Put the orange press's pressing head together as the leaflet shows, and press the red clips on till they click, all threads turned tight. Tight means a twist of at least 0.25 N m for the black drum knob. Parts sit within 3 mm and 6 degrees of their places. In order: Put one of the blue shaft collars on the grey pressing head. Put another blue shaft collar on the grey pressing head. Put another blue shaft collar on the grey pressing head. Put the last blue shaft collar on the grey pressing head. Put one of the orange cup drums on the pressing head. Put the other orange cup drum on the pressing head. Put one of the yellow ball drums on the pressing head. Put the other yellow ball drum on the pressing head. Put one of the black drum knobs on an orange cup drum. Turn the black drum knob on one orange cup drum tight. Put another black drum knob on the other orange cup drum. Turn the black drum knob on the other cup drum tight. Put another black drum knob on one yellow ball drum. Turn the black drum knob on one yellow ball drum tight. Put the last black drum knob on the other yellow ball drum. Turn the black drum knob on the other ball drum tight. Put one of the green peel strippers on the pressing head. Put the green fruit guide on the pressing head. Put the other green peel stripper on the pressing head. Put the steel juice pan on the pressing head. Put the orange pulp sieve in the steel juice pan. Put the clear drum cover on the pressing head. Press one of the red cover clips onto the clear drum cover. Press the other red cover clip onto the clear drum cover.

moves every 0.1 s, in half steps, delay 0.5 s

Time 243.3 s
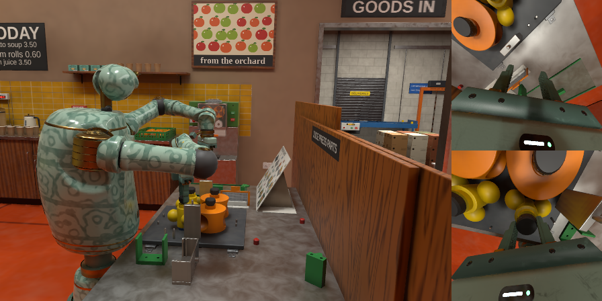C510 R461602557500600500523500403039e484551489 L480580628500600500451500587053e418515665

R496506499501610498500e498506499
R496506499500610500500
R496506499500604500500
R494506498500568500500
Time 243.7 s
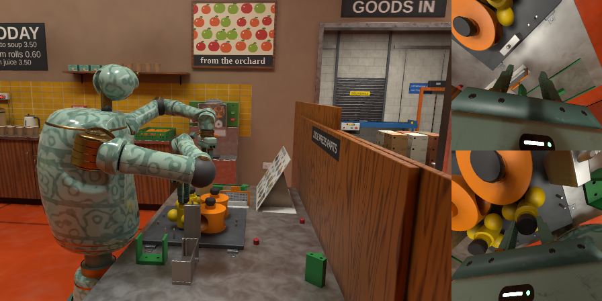C510 R461602557500600500446500416039e483557489 L480581628500600500451500587053e418515665

hold
hold
hold
R494506498500456500514
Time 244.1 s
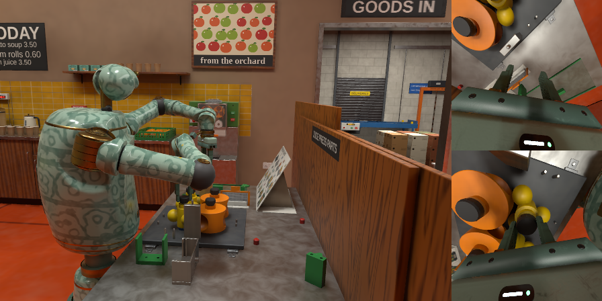C510 R462602557500600500402500478039e482560489 L480581628500600500451500587053e418515665

R496506499500410500500
R496506499500390500500
R496506499500388500500
R496506499500388500500
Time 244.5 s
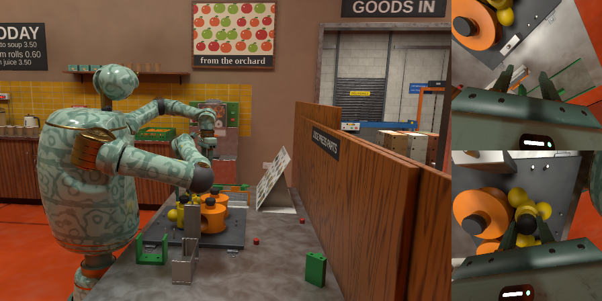C510 R462602557500600500401500489039e482561490 L480581628500600500451500587053e418515665

R500500500500388500500
R500496500500388500500
R500498500500388500500
R498498499500390500500
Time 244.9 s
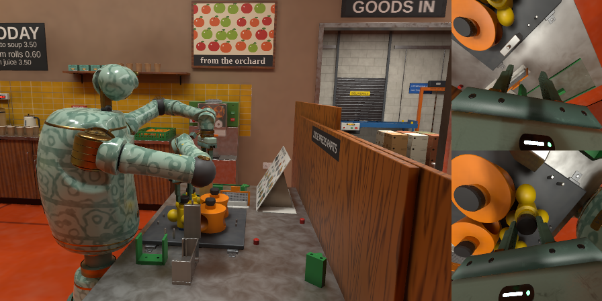C510 R461602557500600500431500427053e484554489 L480581628500600500451500587053e418515665

R500498500500390500500
R500498500500390500500
R500500500500390500500e499474504
R500500500498388499500
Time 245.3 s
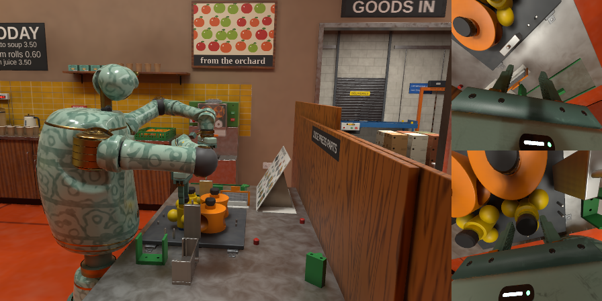C510 R461602557500600500506500400053e485546489 L480580628500600500451500587053e418515665

R500498500498390499500
R500498500500390500500
R500498497499390502500
R500498497499388502500
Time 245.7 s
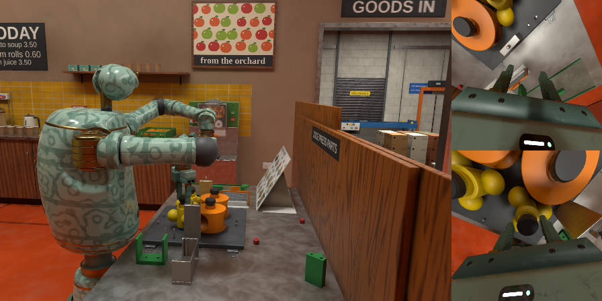C510 R461602557500600500576500435053e485539489 L480580628500600500451500587053e418515665

R500500500500390500500e496478505
R499500502500390500500
R500498500498390499500
R500498500498390499500
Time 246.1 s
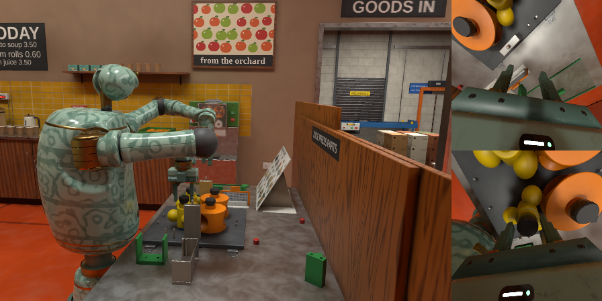C510 R461602557500600500599500510053e485533490 L480581628500600500451500587053e418515665

R498500499500390500500e497484500
R498500499499390502500
R501498498497388500500
R500498500498388499500
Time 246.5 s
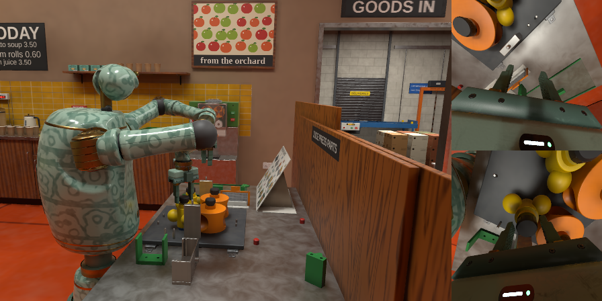C510 R461602557500600500562500579053e484527492 L480581628500600500451500587053e418515665

R500500500500390500500
R498500499500390500500
R500498500498396499500
R498498499498434499500
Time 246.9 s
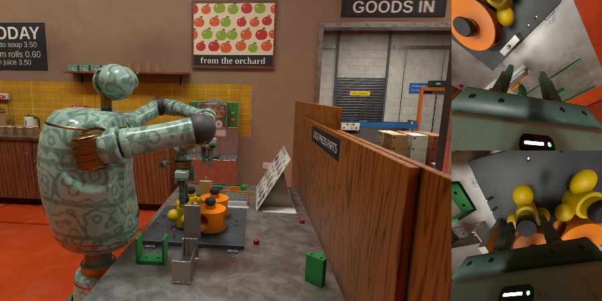C510 R461602557500600500486500599053e483523493 L480580628500600500451500587053e418515665

R499500502500474500500
hold
hold
R498498499500546500460e505514496
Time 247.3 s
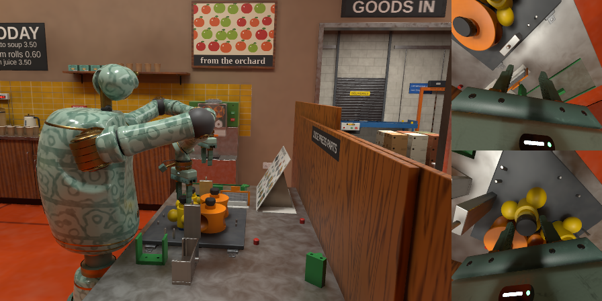C510 R461602556500600500420500560053e482519494 L480581628500600500451500587053e418515665

R498498499500590500460
R498500499502608501460
R497500500502610501500
R497500500502610501500
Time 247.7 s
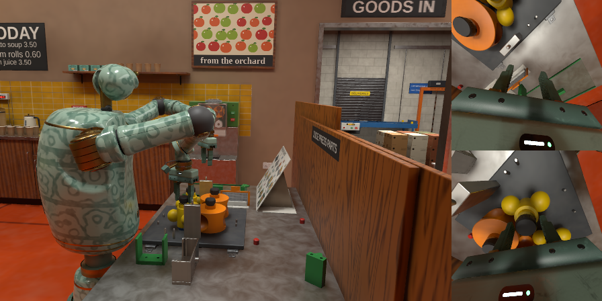C510 R461603557500600500413500550053e481519494 L480581628500600500451500587053e418515665

R497500500503610500500
R497500500503610500500
R496500502503610500500
R496500502503610500500
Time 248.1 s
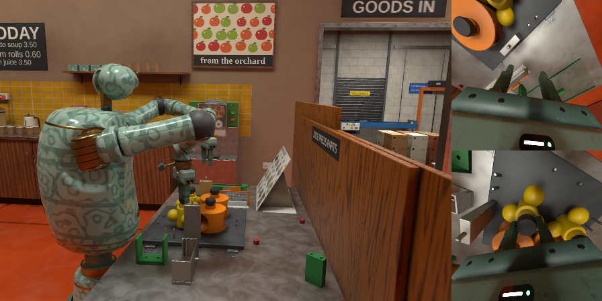C510 R461602556500600499467501594038e483523493 L480581628500600500451500587053e418514665

R496500502504610498500
R496500502504608498500
R496500502504608498500
R496500502502610497500
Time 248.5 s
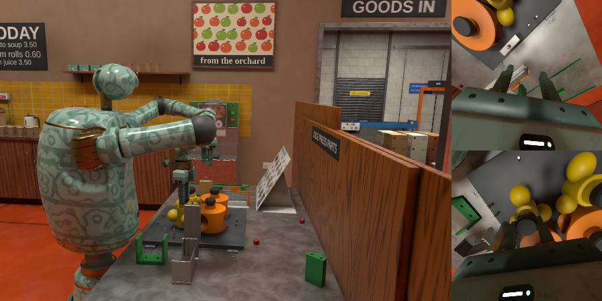C510 R461602556500600499545501589038e483527492 L480581628500600500451500587053e418514665

R498500503502610497500
R498500503502610497500
R498500503502610497500
R496500502501610496500
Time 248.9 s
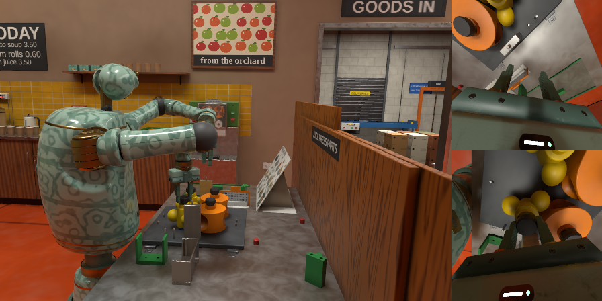C510 R461602556499600499595501531038e484531491 L480581628500600500451500587053e418514665

R497500500500610497500
R497500500500610497500
R497500500500610500500e499538502
R497500500500610500500
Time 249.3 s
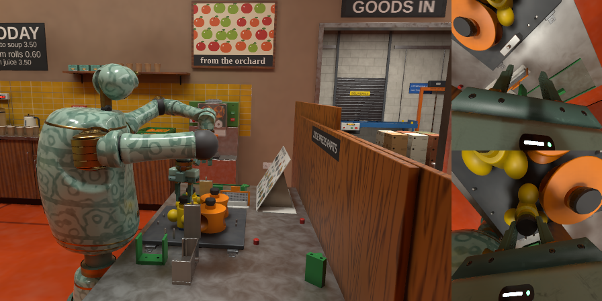C510 R461602556499600500588501453038e485537489 L480580628500600500451500587053e418514664

R497500500500608500500
R497500500500608500500
R497500500500610500500
R496500499500610500500
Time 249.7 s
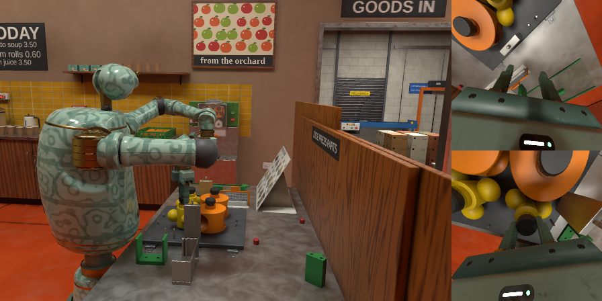C510 R461602556500600500528500404038e485544489 L480581628500600500451500587053e418515665

R496500499500610500500
R496500499500610500500e490546503
R496500499500602500500
R496500499502564501500
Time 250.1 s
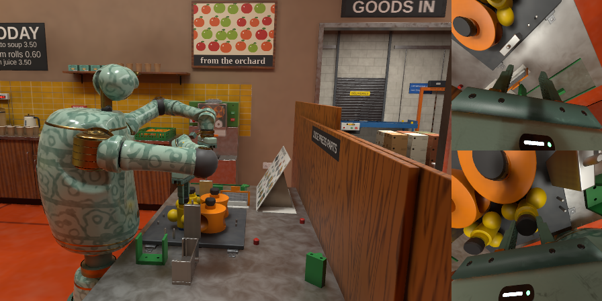C510 R461603557500600500451500413038e484551489 L480580628500600500451500587053e418515665

R496500499502524501500
R494500498500504500500
hold
hold
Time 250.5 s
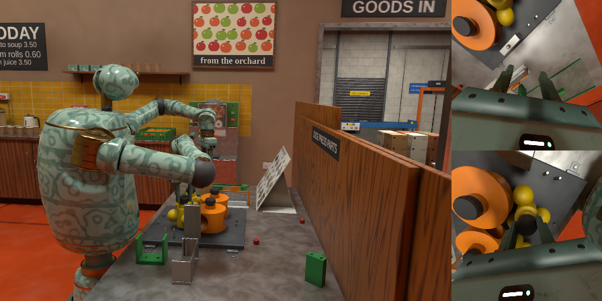C510 R462603557500600500404500473038e483559489 L480581628500600500451500587053e418515665

R496500499500454500515
R496500499500410500500
R498500499500390500500
R500500500500388500500
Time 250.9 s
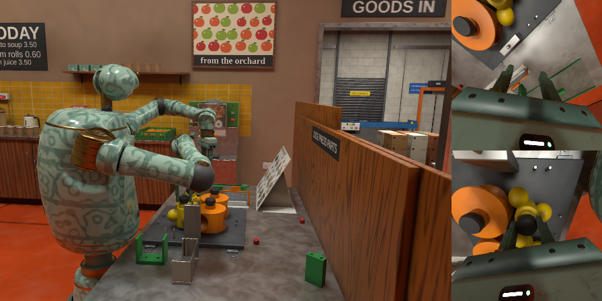C510 R462603557500600500401500484038e482560489 L480581628500600500451500587053e418515665

R500498500500388500500
R500498500500390500500
R500498500500390500500
R500500500500390500500
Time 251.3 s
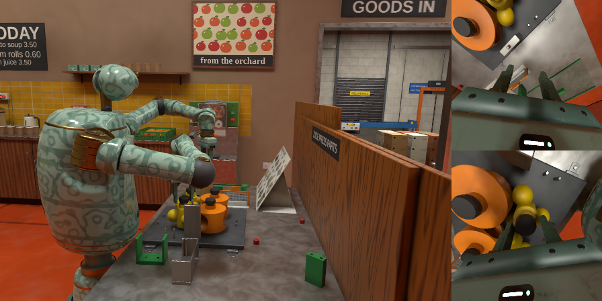C510 R461603557500600500422500438053e484555489 L480580628500600500451500587053e418515665

R498498499499390502500
R498498499500390500500e501474498
R500498500500390500500
R500500500500390500500
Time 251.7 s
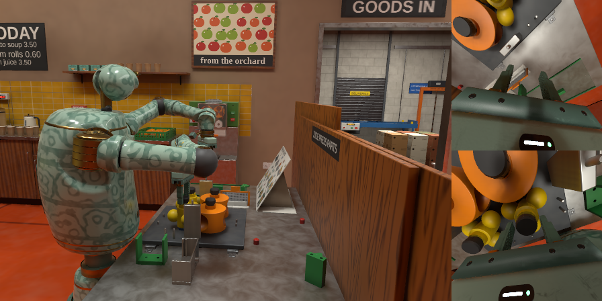C510 R461603557500600500491500400053e485547489 L480581628500600500451500587053e418515665

R500498500500390500500
R500498500500390500500
R500498500498390499500
R500500500498390499500
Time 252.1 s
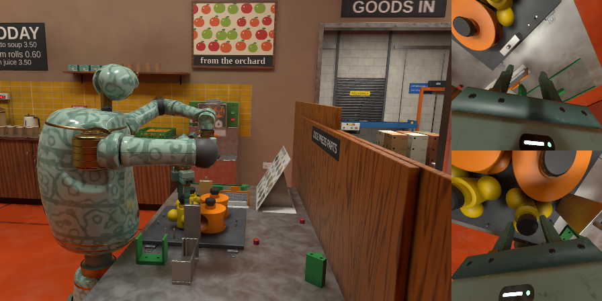C510 R461603557500600500566500424053e485540489 L480580628500600500451500587053e418515665

R500500500499390502500
R500498500499390502500e498484503
R498498499500390500500
R498498499500390500500
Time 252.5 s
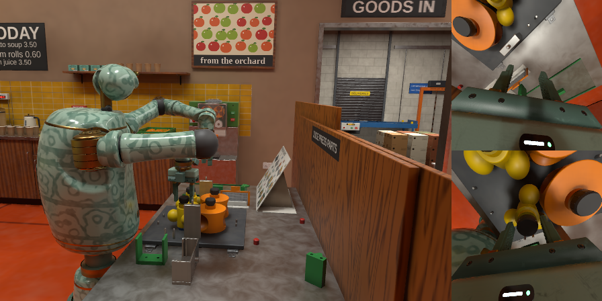C510 R461603557500600500600500494053e485533490 L480581628500600500451500587053e418515665

R500498500500390500500
R500500500498390499500
R500500500498388499500
R500498500498388499500
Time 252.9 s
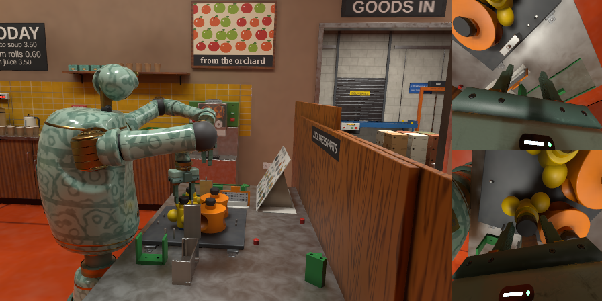C510 R461603557500600500574500568053e484529491 L480581628500600500451500587053e418515665

R498498499499390502500
R498500499499390502500
R500500500498390499500
R500498500498398499500
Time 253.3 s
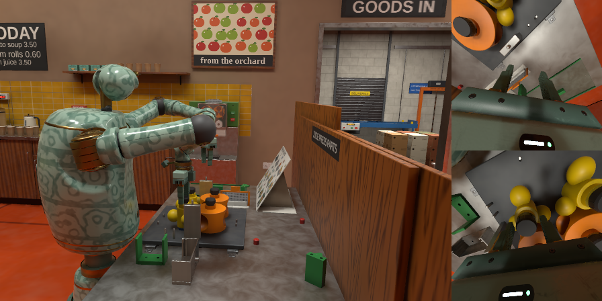C510 R461603557500600500502500600053e483524493 L480581628500600500451500587053e418515665

R497498500500434500500
hold
R501500498500496500500
hold
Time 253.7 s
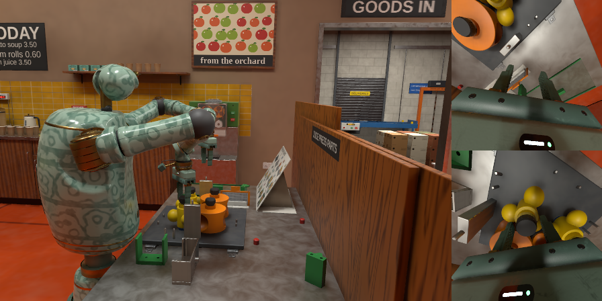C510 R461603557500600500429500571053e482520494 L480581628500600500451500587053e418515665

hold
R497498500500546500460
R497498500500590500460e507520497
R498500499500610500460
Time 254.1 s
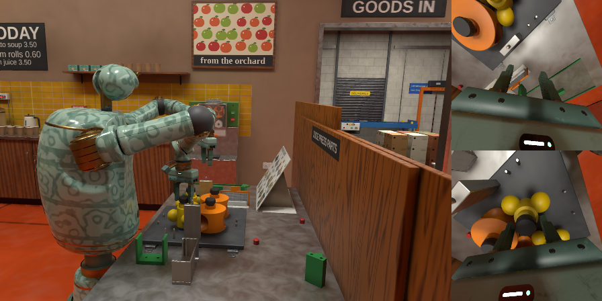C510 R461603557500600500412500547053e481519494 L480581628500600500451500587053e418515665

R497500500502610501490
R497500500503610500490
R497500500503610500490
R496500502503610500500
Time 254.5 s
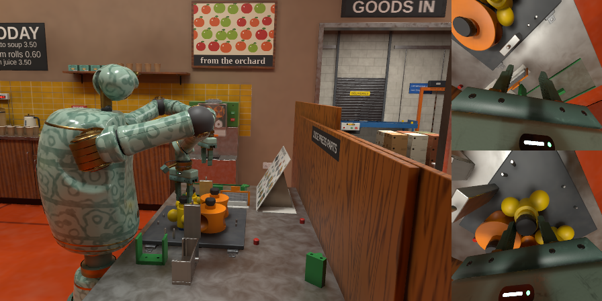C510 R461603557500600500431500572038e482520494 L480581628500600500451500587053e418515665

R496500502503612500500
R496500502503612500500
R496500502503610500500
R496500502504610498500
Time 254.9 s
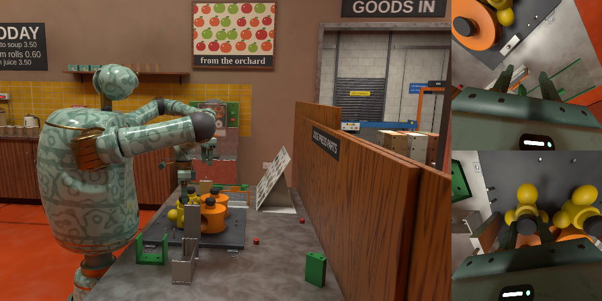C510 R461603556500600499503501600038e483524493 L480581628500600500451500587053e418515665

R496500502504610498500
R496500502504610498500
R498500503504610498500
R498500503501610498500
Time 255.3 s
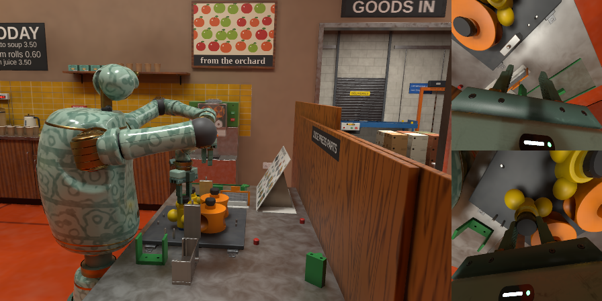C510 R461603556500600499574501567038e484528492 L480581628500600500451500587053e418515665

R498500503501612498500
R498500503501612498500
R498500503501610498500
R498500503501610498500e501538496
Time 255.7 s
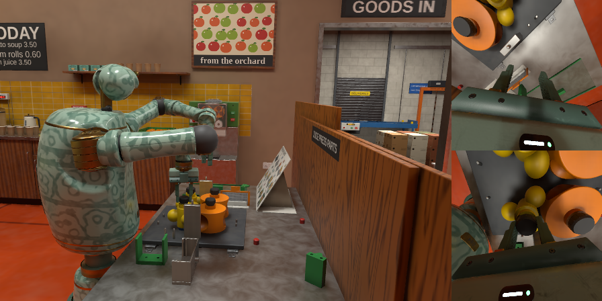C510 R461603556499600500600501493038e485534490 L480581628500600500451500587053e418515665

R497500500501610498500
R497500500501610498500
R497500500501610498500
R497502500500610500500
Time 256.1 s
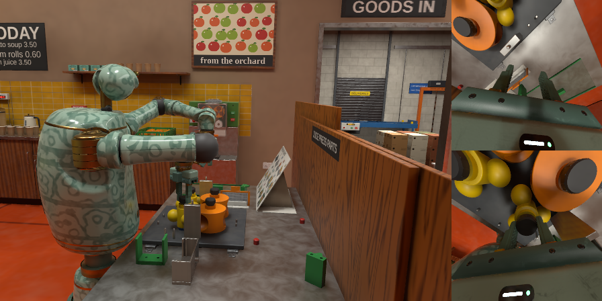C510 R461603556499600500564501423038e485539489 L480580628500600500451500587053e418515665

R497502500500612500500
R497502500500612500500
R496502499500610500500
R496502499500610500500
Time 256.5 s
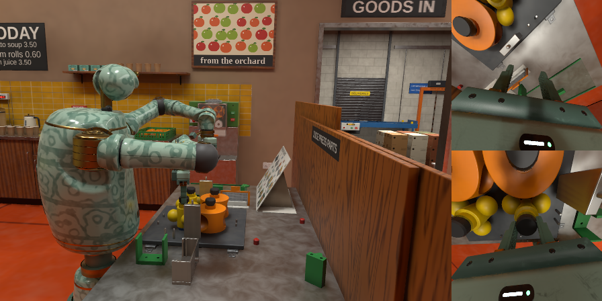C510 R461603557500600500490500401038e485547489 L480581628500600500451500587053e418515665

R496502499501602498500
R496502499501566498500
hold
R494502498500504500500
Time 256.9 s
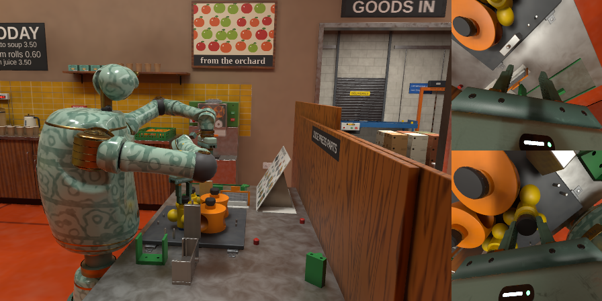C510 R461603557500600500421500439038e484554489 L480581628500600500451500587053e418515665

hold
R494500498500492500515
R496500499500454500500
R496500499500412500500e505480496
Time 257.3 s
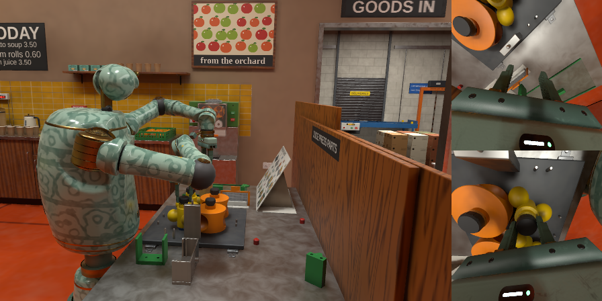C510 R462603557500600500401500483038e483558489 L480581628500600500451500587053e418515665

R498500499500392500500
R500500500500390500500
R500498500500390500500
R500498500500388500500
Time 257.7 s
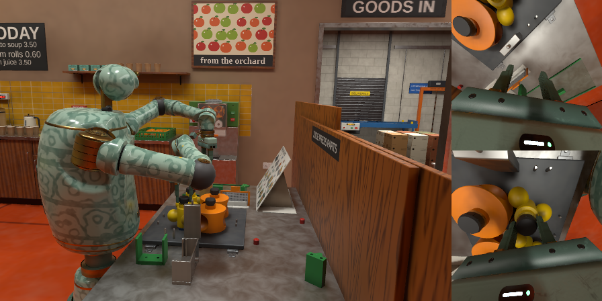C510 R461603557500600500404500472053e483557489 L480581628500600500451500587053e418515665

R500498500500388500500
R500500500500390500500
R500500500499390502500
R500498500499390502500
